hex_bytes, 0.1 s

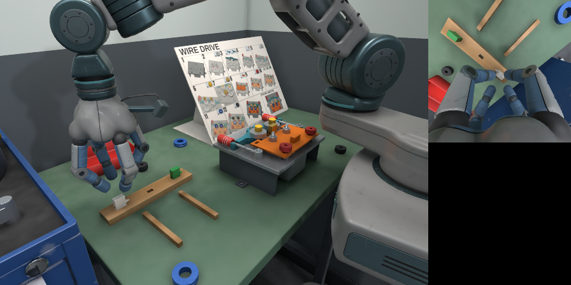R -185 281 412, 1 100 0, -71 1 -71, 31, tips 0 -25 157, 26 0 157, 0 25 157, -25 0 157. Base. Camera 364, -1 45 89, 100 1 0

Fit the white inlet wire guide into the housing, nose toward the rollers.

7FB80B80B800800800CED800800800800800800800800800800800800800800800
